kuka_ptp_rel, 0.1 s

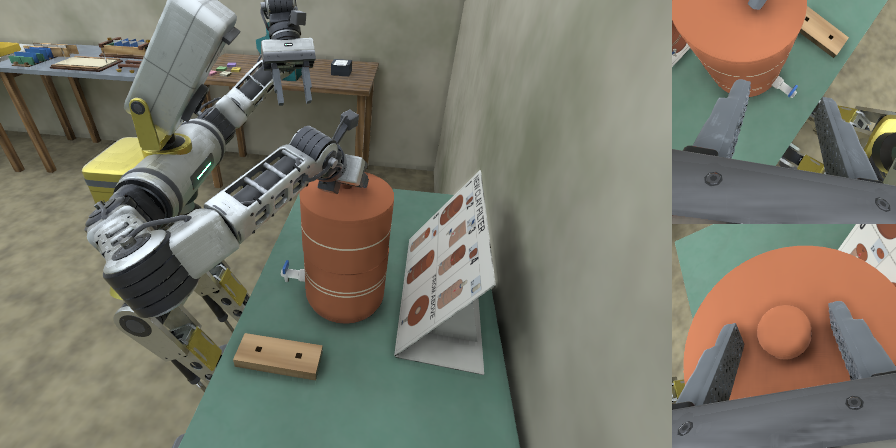R joints 119 46 -95 106 128 -52 161, 439 -30 1169, 19 74 -65, 97 -25 0, 65. L joints 131 52 -71 110 -48 85 8, 306 101 1284, 23 -58 -78, -93 -37 0, 50. Torso joints 390. Base. Camera 505 -735 1585, -10 79 -60, 99 13 1

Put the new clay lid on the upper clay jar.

R: PTP_REL {A1 0.54, A2 1.40, A3 0.90, A4 -0.22, A5 0.98, A6 -1.95, A7 -0.66}
